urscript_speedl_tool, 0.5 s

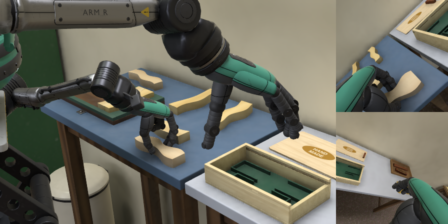R 84 369 718, 0 100 0, 96 0 28, 96, tips 15 -12 123, 21 106 124, 4 106 125, -13 107 122, -28 104 102. L -67 614 1161, 2 100 2, -85 3 -52, 27, tips 15 -25 124, 24 -66 125, 6 -68 125, -10 -40 66, -21 -39 60. Base. Camera 638, -3 41 91, 100 8 0

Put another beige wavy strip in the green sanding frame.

speedl(in_tool([0.000, 0.000, 0.000, 0.00, 0.00, 0.00]), a=5) # right
rq_move(0) # right
set_thumb([0.000, 0.000, 0.000]) # right
set_index([0.000, 0.000, 0.000]) # right
set_middle([0.000, 0.000, 0.000]) # right
set_ring([0.000, 0.000, 0.000]) # right
set_little([0.000, 0.000, 0.000]) # right
speedl(in_tool([0.000, 0.000, 0.000, 0.00, 0.00, 0.00]), a=5) # left
rq_move(238) # left
set_thumb([-0.001, -0.005, -0.001]) # left
set_index([0.001, 0.005, -0.001]) # left
set_middle([0.002, 0.003, 0.000]) # left
set_ring([0.000, 0.000, 0.000]) # left
set_little([0.000, 0.000, 0.000]) # left
set_base([0.000, 0.000, 0.000])
